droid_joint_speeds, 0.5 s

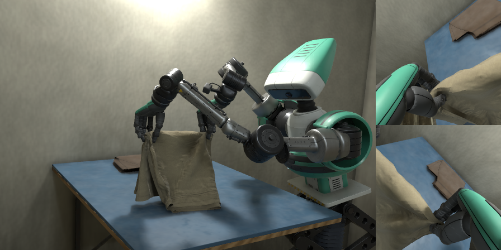R joints 149 7 -106 89 -72 110 -46, 480 -4 1018, 0 0 -100, 44 -90 0, 1, tips 16 33 124, 22 50 125, 4 50 126, -13 47 122, -27 49 109. L joints 101 8 -32 50 65 -96 -35, 679 55 1017, 3 2 -100, -40 91 0, 1, tips 19 -42 122, 20 -60 126, 4 -56 125, -12 -51 122, -28 -52 110. Torso joints 136. Base. Camera 910 1335 1270, -26 -95 -15, -97 25 5

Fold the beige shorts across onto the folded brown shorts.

[0.11, 0.16, 0.06, 0.08, 0.04, 0.11, -0.07, 1.00, 0.000, 0.000, 0.000, 0.000, 0.000, 0.000, 0.000, 0.000, 0.000, 0.000, 0.000, 0.000, 0.000, 0.000, 0.000, 0.14, -0.10, 0.00, -0.06, -0.01, -0.05, 0.10, 1.00, 0.001, -0.002, -0.001, 0.000, 0.000, 0.000, 0.000, 0.000, 0.000, 0.000, 0.000, 0.000, 0.000, 0.000, 0.000, 0.000, 0.000, 0.000, 0.000]
